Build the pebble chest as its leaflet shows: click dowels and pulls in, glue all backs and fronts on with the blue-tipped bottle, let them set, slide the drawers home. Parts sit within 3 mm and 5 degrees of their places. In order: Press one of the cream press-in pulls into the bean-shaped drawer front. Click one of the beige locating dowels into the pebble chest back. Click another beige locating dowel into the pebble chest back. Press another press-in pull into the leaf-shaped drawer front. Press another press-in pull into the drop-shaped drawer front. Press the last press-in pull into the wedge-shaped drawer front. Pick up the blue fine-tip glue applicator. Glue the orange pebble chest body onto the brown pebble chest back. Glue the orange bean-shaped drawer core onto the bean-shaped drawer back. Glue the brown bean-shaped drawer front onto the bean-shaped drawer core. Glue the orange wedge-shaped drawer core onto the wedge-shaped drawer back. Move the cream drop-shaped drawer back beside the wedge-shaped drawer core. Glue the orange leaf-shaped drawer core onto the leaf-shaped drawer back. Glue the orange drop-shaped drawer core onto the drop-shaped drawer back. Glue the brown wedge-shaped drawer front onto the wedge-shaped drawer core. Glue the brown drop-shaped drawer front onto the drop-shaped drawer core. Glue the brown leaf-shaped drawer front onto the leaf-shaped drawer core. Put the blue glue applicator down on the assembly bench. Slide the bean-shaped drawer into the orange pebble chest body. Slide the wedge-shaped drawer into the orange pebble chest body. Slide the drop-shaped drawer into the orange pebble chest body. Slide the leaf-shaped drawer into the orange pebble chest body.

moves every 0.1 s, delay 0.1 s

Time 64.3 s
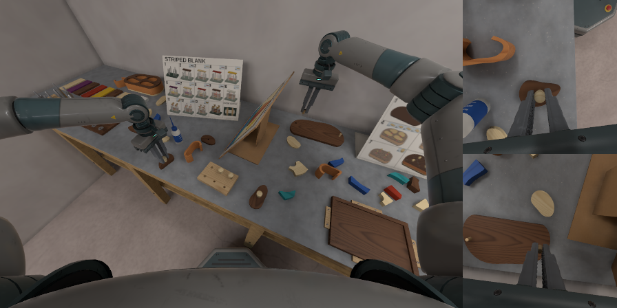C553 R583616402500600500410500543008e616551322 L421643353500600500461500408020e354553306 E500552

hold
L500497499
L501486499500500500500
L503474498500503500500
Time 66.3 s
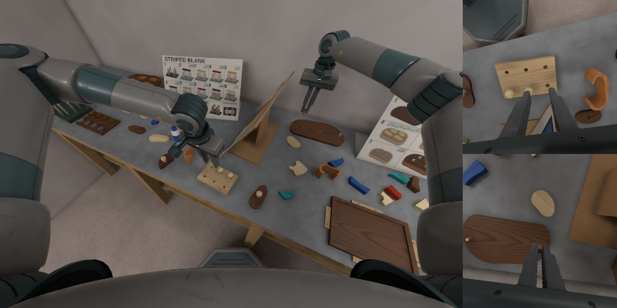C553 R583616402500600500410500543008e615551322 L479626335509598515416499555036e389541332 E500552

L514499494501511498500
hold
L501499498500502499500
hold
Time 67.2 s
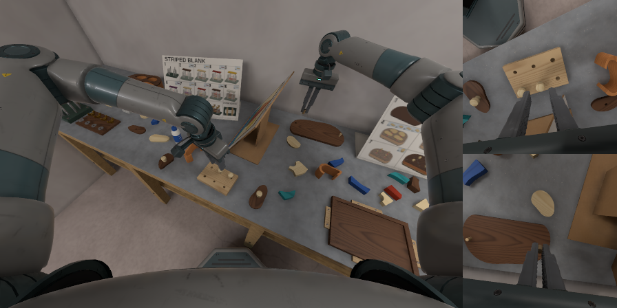C553 R583616402500600500410500543008e615551322 L484626334513598515425500566036e393542334 E500552

L504533504
L503533504
L503528503
L501519502
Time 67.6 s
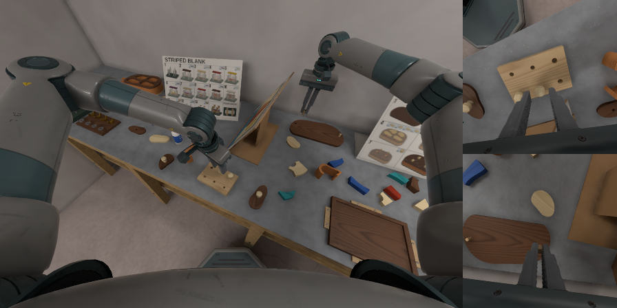C553 R583616402500600500410500543008e615551322 L485637335513598514425500566036e395550335 E500552

L501510501
L500503500
hold
hold
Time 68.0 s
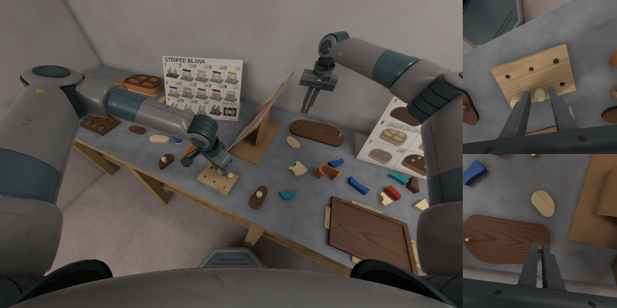C553 R583616401500600500410500543008e615551322 L486641336513598515425500566036e396552335 E500552

L499499499500500500464
hold
hold
hold
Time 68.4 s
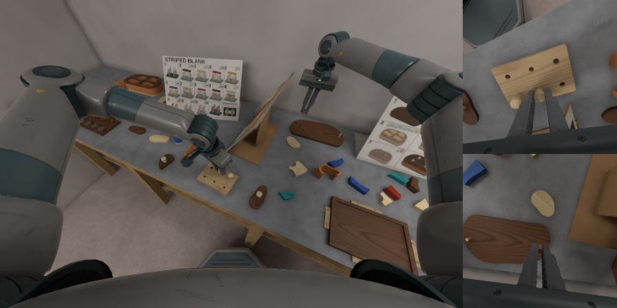C553 R583616402500600500410500543008e615551322 L485641336513598515425500566020e396552335 E500552

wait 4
L499500499
hold
hold
L499489499
L499477499
L499459499
L498447502e496463495
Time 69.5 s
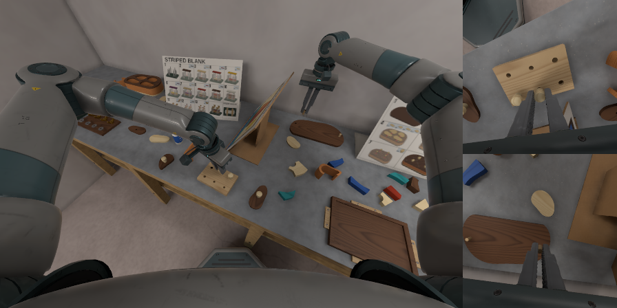C553 R583616401500600500410500543008e615551322 L485637336513598515425500566020e395551335 E500552

L492448517500497500500e491464492
L485456537500494500500e484470489
L478473555499490500500
L474485567500489500500
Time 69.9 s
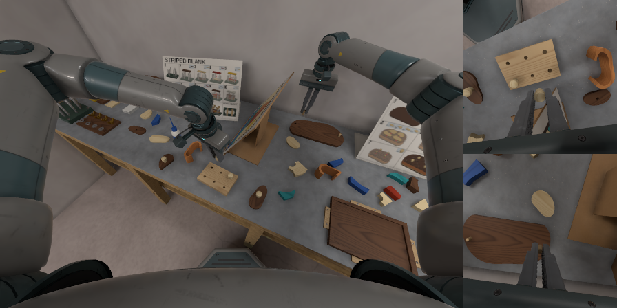C552 R583616402500600500410500543008e615551322 L483622343512598515423500563020e392540333 E500552

L472495571500488500500
L472502572501488500500
L473510569501488500500e499511501
L475517564501489500500
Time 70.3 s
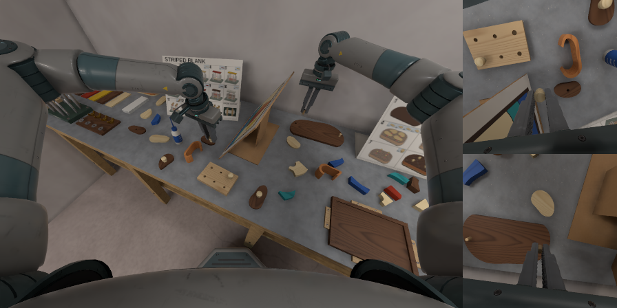C553 R583616402500600500410500543008e616551322 L475620365511598515415501553020e388539331 E500552

L478523553501491501500
L483525542502493501500
L488522529502495500500
L492517519
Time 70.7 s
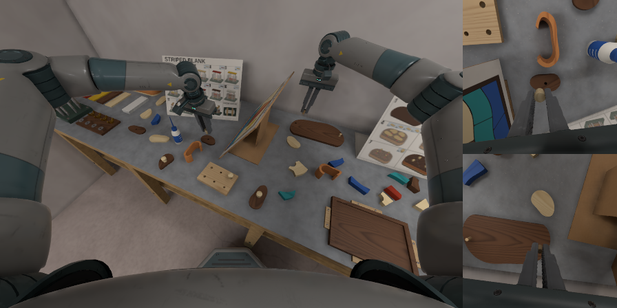C553 R583616401500600500410500543008e616551322 L469627382508598516410500544020e389543332 E500552

L495510510501498500500
hold
hold
hold
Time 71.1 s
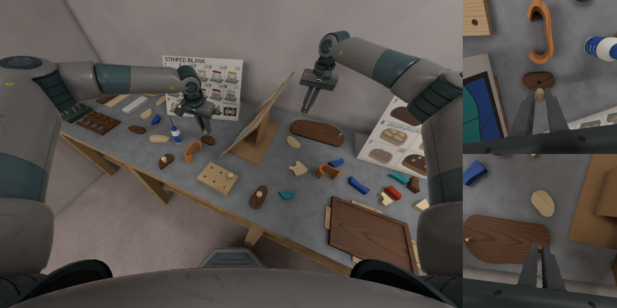C553 R583616401500600500410500543008e616551322 L467631386508598517409500542020e389546332 E500552

hold
L500509499
L500518499
L500526499
L500526500
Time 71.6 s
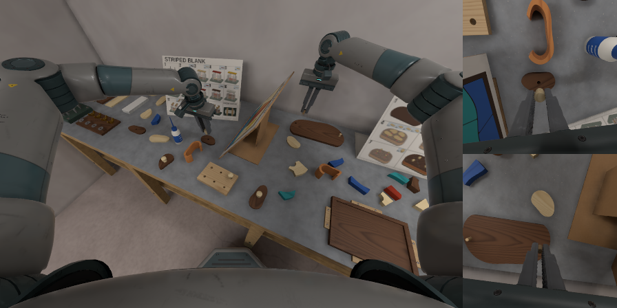C553 R583616401500600500410500543008e616551322 L467634386508598517409500542020e390549333 E500552

L500524499
L500520499
L500517498
L500514499
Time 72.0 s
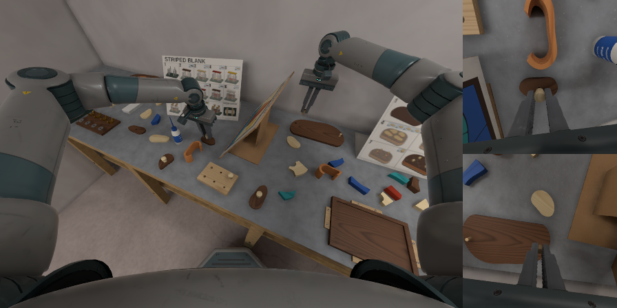C553 R583616401500600500410500543008e616551322 L468641386508598517409500542020e391553333 E500552

L499510499
L499507499
L499503499
L499500499
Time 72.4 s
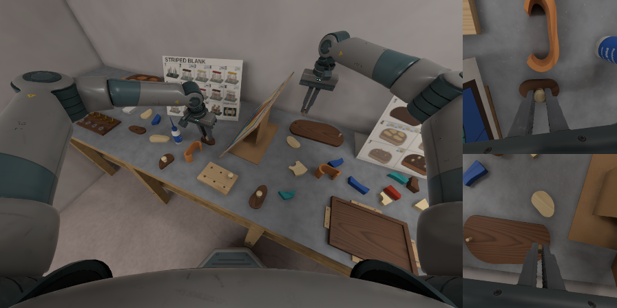C552 R583616402500600500410500543008e616551323 L468643387508598518409500542020e391554334 E500552

L499499499
hold
hold
hold
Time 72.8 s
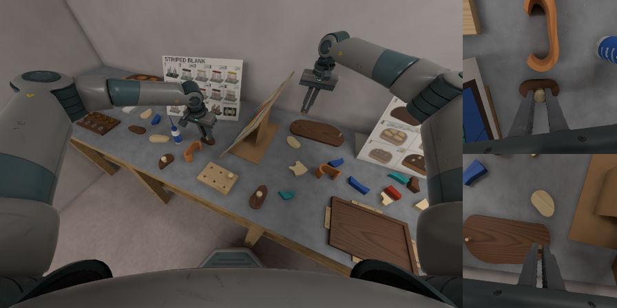C553 R583616402500600500410500543008e615551322 L468643386509598517409500542020e391554333 E500552

hold
hold
L499499499500500500512
hold
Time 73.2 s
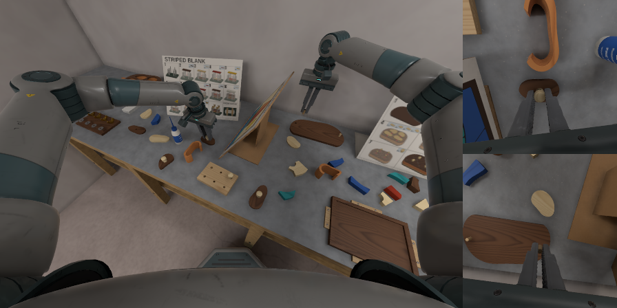C553 R583616401500600500410500543008e616551322 L468643386508598517409500542029e390554333 E500552

hold
hold
L499493498
L498482496
L501469486500501500500e497480498
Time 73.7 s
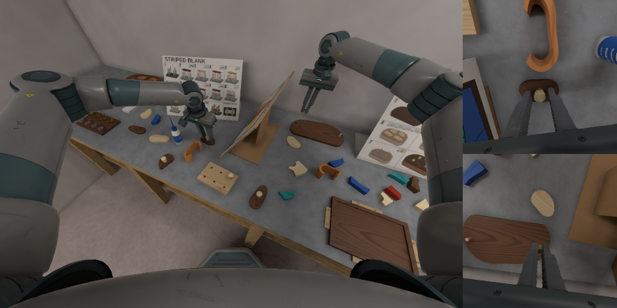C553 R583616401500600500410500543008e616551322 L467643386508598517409500542032e390554333 E500552

L507459471500503500500
L511460452500506500500
L510467434500508500500
L503478423500509500500
